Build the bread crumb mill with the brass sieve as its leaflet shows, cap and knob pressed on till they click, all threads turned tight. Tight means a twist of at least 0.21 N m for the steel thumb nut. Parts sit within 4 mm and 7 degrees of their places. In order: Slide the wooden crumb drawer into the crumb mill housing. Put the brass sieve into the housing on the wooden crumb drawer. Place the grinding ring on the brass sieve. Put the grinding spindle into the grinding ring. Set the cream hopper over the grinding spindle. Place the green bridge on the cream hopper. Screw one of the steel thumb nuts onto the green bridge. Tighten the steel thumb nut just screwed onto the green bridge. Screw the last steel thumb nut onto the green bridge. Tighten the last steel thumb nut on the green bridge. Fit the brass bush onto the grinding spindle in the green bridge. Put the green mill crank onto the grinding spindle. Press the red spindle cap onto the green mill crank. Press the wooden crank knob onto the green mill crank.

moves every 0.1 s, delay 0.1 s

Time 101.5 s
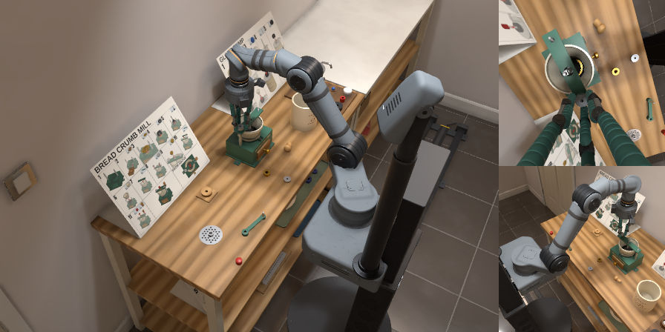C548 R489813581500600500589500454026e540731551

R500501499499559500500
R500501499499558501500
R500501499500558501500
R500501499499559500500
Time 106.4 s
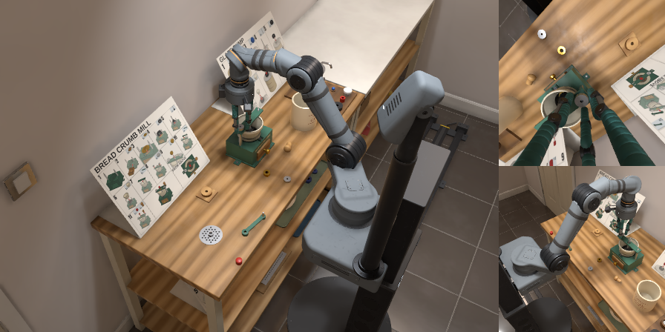C548 R489813581500600499471499404036e540730551

R500500500500441500500
R500500500500441500500
R500500500501442500500
R500500500501442500500
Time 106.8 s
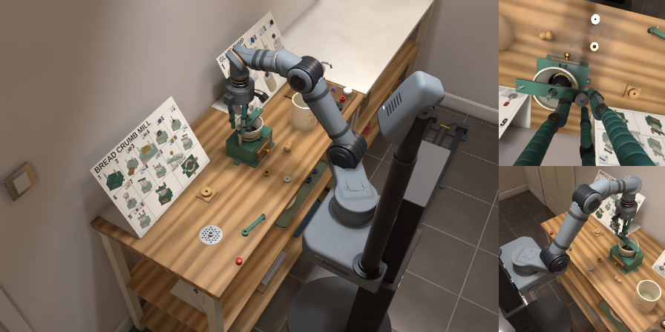C548 R489813581499600499557499418036e540731551

R500500500500441499500
R500500500500442499500
R500501500500442500500
R500500500500446500500
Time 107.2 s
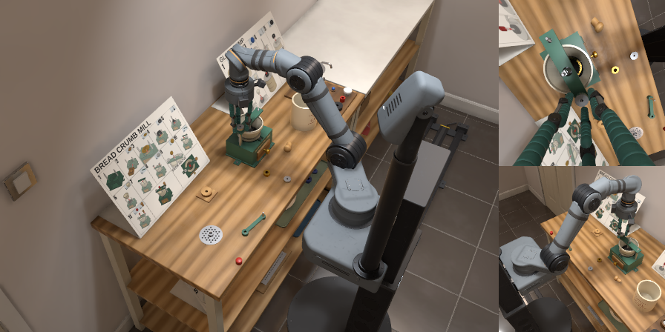C548 R489813581500600499600500493036e540731551

R500500500500466500500
R500500500500488500480
hold
hold
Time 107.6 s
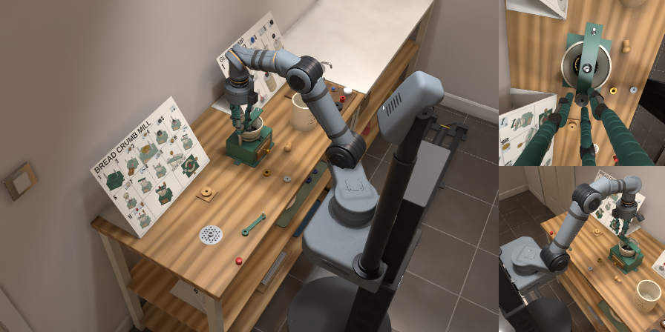C548 R489813581500600499594500535032e539731551

hold
hold
hold
hold
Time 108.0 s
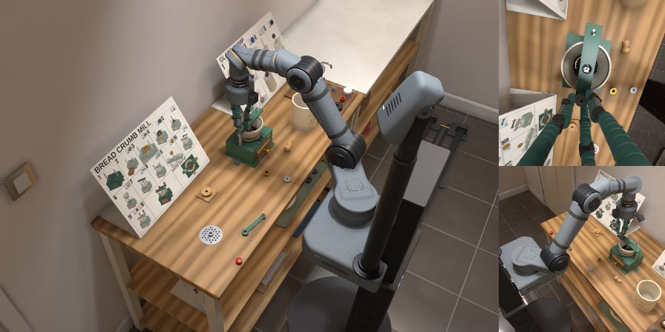C548 R489813581500600499594500534026e540731551

hold
R500500499500504500500e502503501
R500500499500525500500
R500500499500547500500
